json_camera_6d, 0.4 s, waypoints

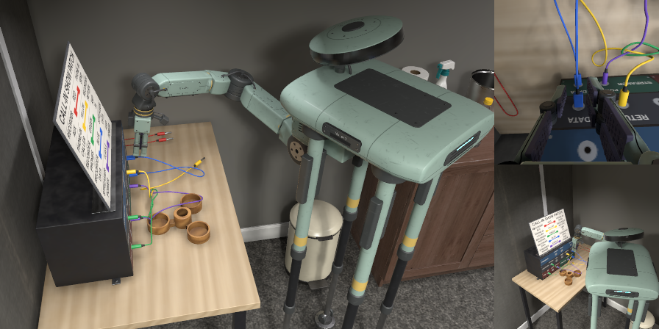R -371 -57 1659, -20 78 60, 14 63 -77, 29. Base. Camera 1154, 3 -78 -62
{"arm": {"position": [-0.371, -0.057, 1.659], "rotation": [0.970, 0.073, 0.232, 0.137, 0.625, -0.768], "gripper": 0.029}, "base": [0.000, 0.000, 0.000]}

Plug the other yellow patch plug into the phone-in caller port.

{"arm": {"position": [-0.324, -0.073, 1.676], "rotation": [0.895, 0.402, -0.196, -0.409, 0.562, -0.719], "gripper": 0.026}, "base": [0.000, 0.000, 0.000]}
